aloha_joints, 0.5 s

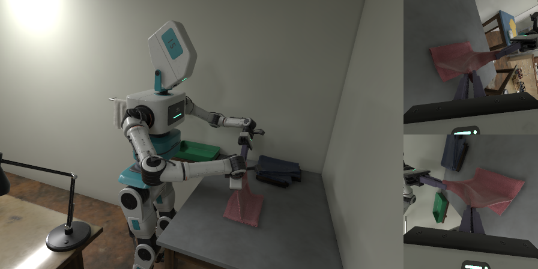R joints 65 45 -66 83 -64 74 14, 494 -111 187, -11 73 -67, 20 -65 -74, 3. L joints 51 44 -49 93 100 -72 -157, 496 92 187, 3 -74 -67, -22 -66 72, 12. Torso joints 399. Base. Camera 632 -1120 751, -28 90 -32, 95 32 6
[0.889, 0.760, -0.848, 1.630, 1.744, -1.255, -2.743, 0.09, 1.126, 0.791, -1.149, 1.448, -1.116, 1.295, 0.243, 0.02, 0.399, 0.000, 0.000, 0.000]

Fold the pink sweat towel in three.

[0.786, 0.810, -0.854, 1.714, 1.738, -1.206, -2.731, 0.05, 1.037, 0.846, -1.164, 1.543, -1.116, 1.235, 0.251, 0.00, 0.399, 0.000, 0.000, 0.000]
